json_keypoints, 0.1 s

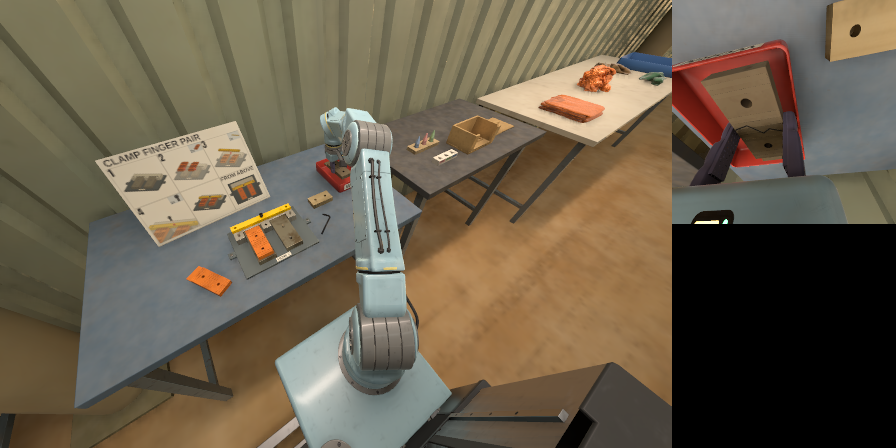R 664 -279 80, -1 0 -100, -3 100 0, 49. Base. Camera 5 142 636, 55 -36 -76, -55 -84 0
{"arm": {"points": [665.3, -279.0, 199.6, 665.1, -313.2, 79.5, 662.9, -244.2, 79.7]}, "base": [0.0, 0.0, 0.000]}

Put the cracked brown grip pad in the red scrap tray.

{"arm": {"points": [666.7, -286.0, 197.2, 666.2, -315.4, 77.1, 664.6, -255.9, 77.3]}}
